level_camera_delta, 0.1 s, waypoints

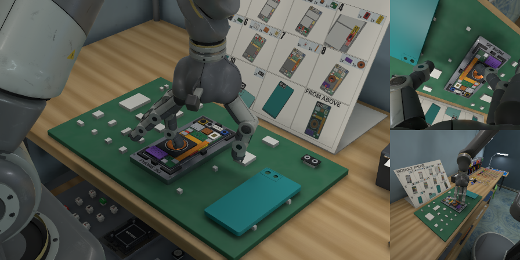R 9 619 889, -1 100 1, -95 -1 32, 89, tips 0 -57 176, 30 124 157, 0 55 178, -30 124 157. Base. Camera 692, -1 55 83, 100 2 0

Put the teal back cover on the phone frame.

R549500452500530500501t500500500i500500500m500500500r500500500 B500500501
